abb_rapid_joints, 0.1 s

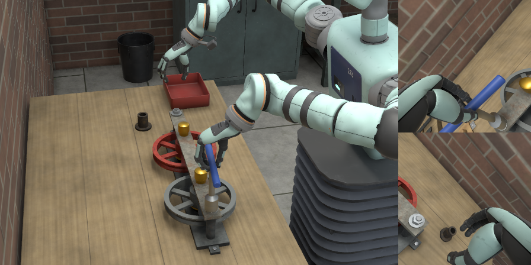R joints 86 92 -76 122 87 -69 79, 507 -299 172, 0 0 -100, 100 0 0, 39, tips 13 13 104, 18 65 105, 3 65 105. L joints 104 83 -84 120 95 -76 85, 516 223 224, 0 -1 -100, -100 7 0, 10, tips 13 -28 106, 19 -50 106, 2 -51 106. Torso joints 216. Base. Camera 767 1246 970, -18 -83 -53, -98 21 0
T_ROB_R: MoveAbsJ [86.4,92.0,-75.7,121.6,86.7,-68.8,78.8], vmax, fine, tool0;
T_ROB_R: g_MoveTo 39.1;
T_ROB_R: Set_thumb [12.5,13.4,104.4];
T_ROB_R: Set_index [18.2,65.2,105.1];
T_ROB_R: Set_middle [3.0,65.0,105.4];
T_ROB_L: MoveAbsJ [104.5,82.6,-83.8,119.7,95.4,-75.6,84.5], vmax, fine, tool0;
T_ROB_L: g_MoveTo 9.8;
T_ROB_L: Set_thumb [13.4,-27.8,106.2];
T_ROB_L: Set_index [19.0,-49.9,106.3];
T_ROB_L: Set_middle [2.4,-50.6,106.1];
Set_torso [216.3];
Set_base [0.0,0.0,0.0];

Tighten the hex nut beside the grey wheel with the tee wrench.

T_ROB_R: g_MoveTo 38.9;
T_ROB_R: Set_thumb [12.7,13.5,104.5];
T_ROB_R: Set_index [18.9,65.0,105.2];
T_ROB_R: Set_middle [3.0,64.9,105.5];
T_ROB_L: MoveAbsJ [104.4,82.6,-83.9,119.8,95.3,-75.5,84.7], vmax, fine, tool0;
T_ROB_L: g_MoveTo 0.0;
T_ROB_L: Set_thumb [13.5,-55.6,95.2];
T_ROB_L: Set_index [17.6,-34.8,100.2];
T_ROB_L: Set_middle [3.6,-40.5,101.5];
